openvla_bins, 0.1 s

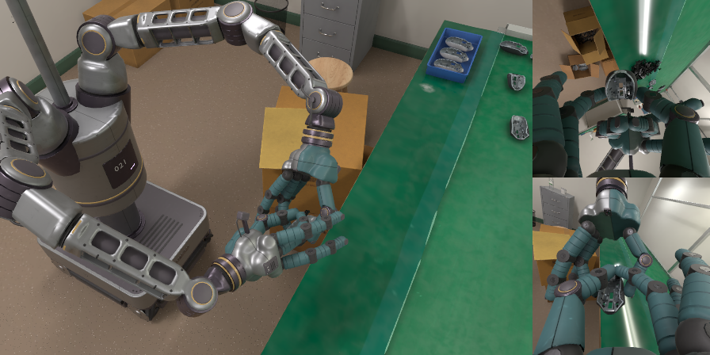R 87 107 1179, 69 -45 57, 70 19 -69, 0, tips 0 -26 230, 37 124 232, 0 -2 230, -37 124 232. L 93 141 1232, -18 98 10, 68 20 -71, 58, tips 0 46 231, 37 -125 232, 0 -40 233, -37 -124 232. Camera 1254, -2 -65 -76

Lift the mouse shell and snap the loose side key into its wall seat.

126 128 129 132 125 129 0 128 128 128 128 128 128 128 128 128 128 128 128 125 127 129 132 125 129 55 128 128 128 128 128 128 128 128 128 128 128 128
